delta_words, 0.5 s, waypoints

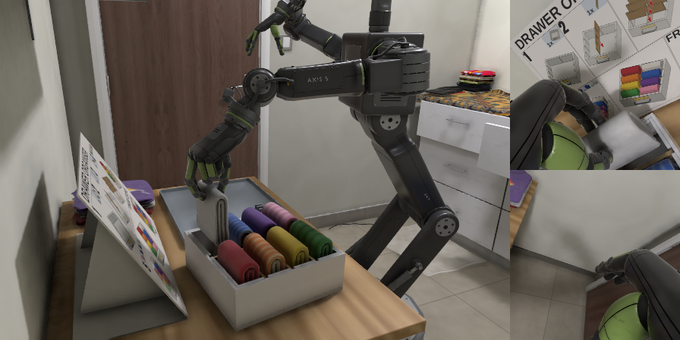R 39 63 1504, 0 100 0, -100 0 -7, 96, tips 15 -12 123, 21 106 124, 4 106 125, -13 107 122, -28 104 102. L -88 294 736, 1 100 0, 87 -1 49, 26, tips 15 -26 125, 24 -66 126, 6 -66 126, -10 -43 56, -22 -42 51. Base. Camera 488, 0 32 95, 100 0 0

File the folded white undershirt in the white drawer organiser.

R right 0 tipaway 0 L left 2 down 50 near 4 tipnear 1 ccw 1 tipleft 1 close 15t501489498i499505499m500505498r500501501l501501501 B500500500
